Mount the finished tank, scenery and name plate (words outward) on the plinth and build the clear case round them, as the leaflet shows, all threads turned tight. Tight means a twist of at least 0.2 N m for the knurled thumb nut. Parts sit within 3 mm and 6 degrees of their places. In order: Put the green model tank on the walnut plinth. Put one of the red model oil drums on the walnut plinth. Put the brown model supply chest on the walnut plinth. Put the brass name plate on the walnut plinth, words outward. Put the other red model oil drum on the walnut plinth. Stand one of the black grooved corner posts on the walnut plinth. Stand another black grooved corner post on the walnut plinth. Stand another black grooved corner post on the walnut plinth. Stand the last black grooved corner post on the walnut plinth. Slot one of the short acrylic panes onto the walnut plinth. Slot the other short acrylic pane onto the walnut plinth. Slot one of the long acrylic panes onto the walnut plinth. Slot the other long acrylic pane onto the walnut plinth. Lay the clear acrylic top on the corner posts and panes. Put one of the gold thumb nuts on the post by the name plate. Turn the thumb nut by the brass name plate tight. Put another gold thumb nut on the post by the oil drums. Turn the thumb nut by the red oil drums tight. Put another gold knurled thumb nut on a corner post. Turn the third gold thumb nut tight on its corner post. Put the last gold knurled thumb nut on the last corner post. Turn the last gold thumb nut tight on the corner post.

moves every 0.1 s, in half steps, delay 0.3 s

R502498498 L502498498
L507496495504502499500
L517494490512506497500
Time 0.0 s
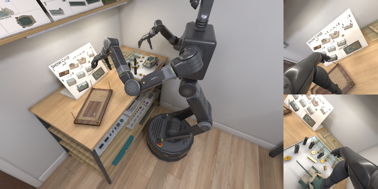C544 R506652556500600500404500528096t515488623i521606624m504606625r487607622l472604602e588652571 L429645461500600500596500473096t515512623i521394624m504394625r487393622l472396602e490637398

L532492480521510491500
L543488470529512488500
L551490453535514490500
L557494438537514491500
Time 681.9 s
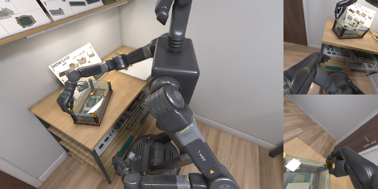C544 R391672383497600497456496410003t503534625i528558625m506545569r490542562l479541556e464629452 L483690323531566569595479478096t515512623i521394624m504394625r487393622l472396602e567639281

Ri495487495
Rt511517494i496486495
hold
Rt503499499i497502500
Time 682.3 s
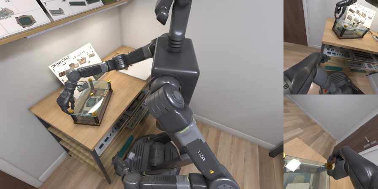C544 R391672382497600497456496410009t509530625i521562625m506545569r490542562l479541556e464629452 L483690323531566569595479478096t515512623i521394624m504394625r487393622l472396602e567639281

Rt502496500i499505500
Rt500496500i500505500
Rt494498500i505503500
Rt488502500i512499500
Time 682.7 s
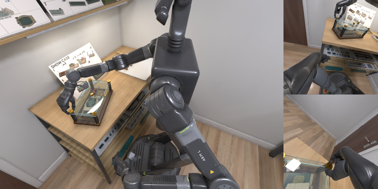C544 R391672382497600497456496410011t516528625i515565625m506545569r490542562l479541556e464629452 L483690323531566569595479478096t515512623i521394624m504394625r487393622l472396602e567639281

Rt484507500i515494500
Rt488509500i512492500
Rt496510499i503491499
Rt506513499i495488497
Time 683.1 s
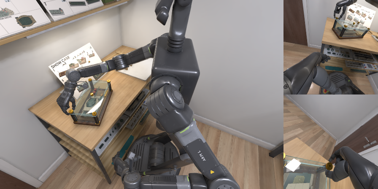C544 R392672382497600497456496410016t511525625i520569626m506545569r490542562l479541556e464629452 L483690323531566569595479478096t515512623i521394624m504394625r487393622l472396602e567639281

Rt512515498i492485496
Rt514510499i494490497
hold
Rt513510498i494490496
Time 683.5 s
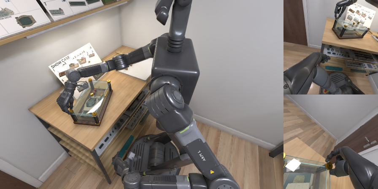C544 R391672383497600497456496410002t501535625i529558625m506545569r490542562l479541556e464629452 L483690323531566569595479478096t515512623i521394624m504394625r487393622l472396602e567639281

Rt513512497i494490495
Rt514513496i494489495
Rt514514495i494489495
Rt513515495i494488495
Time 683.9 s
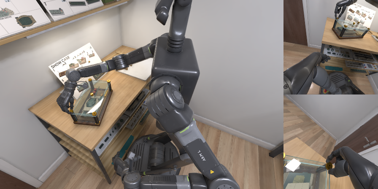C544 R391672383497600497456496410005t504532625i526560626m506545569r490542562l479541556e464629452 L483690323531566569595479478096t515512623i521394624m504394625r487393622l472396602e567639281

Rt512517495
Rt510517494i498485495
Rt504500499i498501500
Rt502497499i498504500
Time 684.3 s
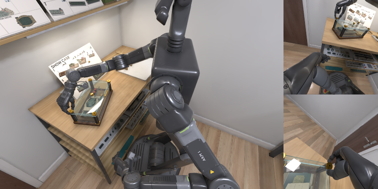C544 R391672383497600497456496410010t511529625i520563626m506545569r490542562l479541556e464629452 L483690323531566569595479478096t515512623i521394624m504394625r487393622l472396602e567639281

Rt501496500i499505500
Rt497498500i503503500
Rt490500500i509500500
Rt485505500i514495500
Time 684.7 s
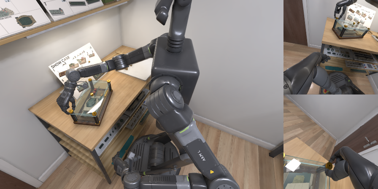C544 R391672382497600497456496410013t516527625i515566626m506545569r490542562l479541556e464629452 L482690323531566569595479478096t515512623i521394624m504394625r487393622l472396602e567639281

Rt485508500i514493500
Rt492509500i507492499
Rt503512499i499489498
Rt511514498i493486496
